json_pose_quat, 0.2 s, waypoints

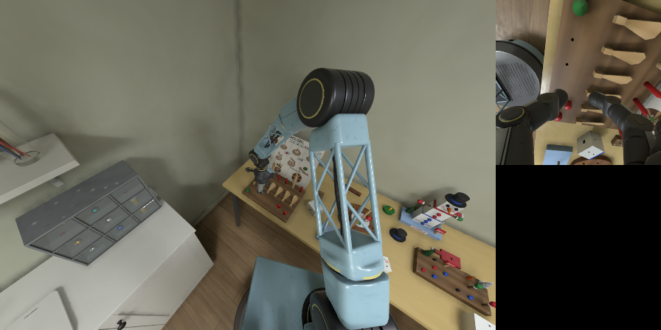R 598 270 936, 3 -16 -99, 98 -19 6, 29, tips 0 -27 176, 30 124 157, 0 25 178, -30 124 157. Base. Camera 17 224 1759, 66 17 -73, 25 -97 0
{"arm": {"position": [0.598, 0.270, 0.936], "rotation": [0.070, 0.770, 0.632, -0.041], "gripper": 0.029, "thumb": [0.000, -0.027, 0.176], "index": [0.030, 0.124, 0.157], "middle": [0.000, 0.025, 0.178], "ring": [-0.030, 0.124, 0.157]}, "base": [0.000, 0.000, 0.000]}

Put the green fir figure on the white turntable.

{"arm": {"position": [0.612, 0.330, 0.931], "rotation": [0.069, 0.757, 0.649, -0.034], "gripper": 0.030, "thumb": [0.000, -0.028, 0.176], "middle": [0.000, 0.026, 0.178]}}
